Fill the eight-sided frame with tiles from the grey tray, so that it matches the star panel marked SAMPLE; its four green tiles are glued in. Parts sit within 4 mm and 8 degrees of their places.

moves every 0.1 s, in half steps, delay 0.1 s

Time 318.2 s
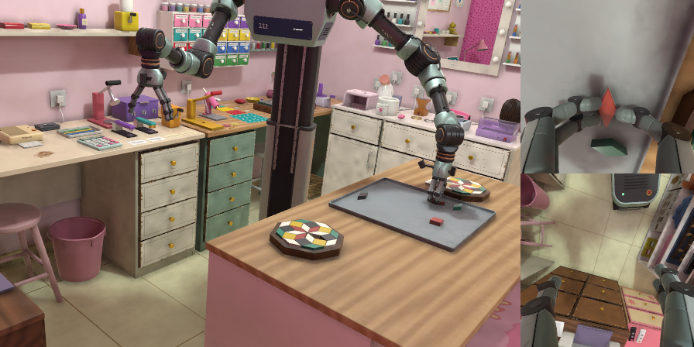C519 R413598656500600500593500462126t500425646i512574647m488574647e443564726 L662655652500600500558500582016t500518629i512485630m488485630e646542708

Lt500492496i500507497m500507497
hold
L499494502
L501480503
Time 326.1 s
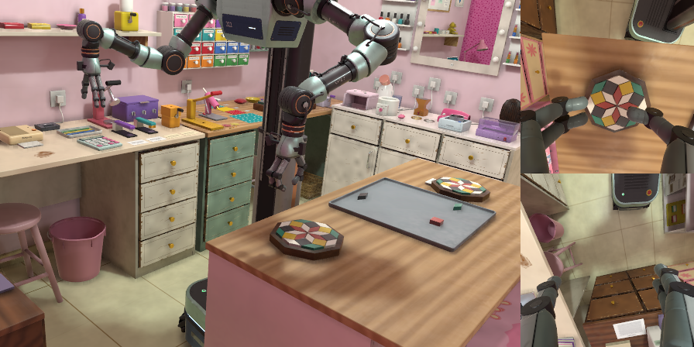C519 R355598690500600500562500422126t500425646i512574647m488574647e415564735 L524620566500600500565500576048t500533630i512468631m488468631e582524606

hold
hold
hold
hold
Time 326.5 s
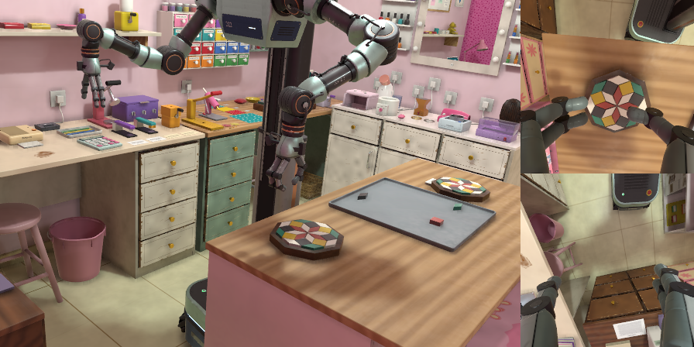C519 R355598690500600500562500422126t500425646i512574647m488574647e415564735 L524620566500600500565500576048t500533630i512468631m488468631e582524606

done
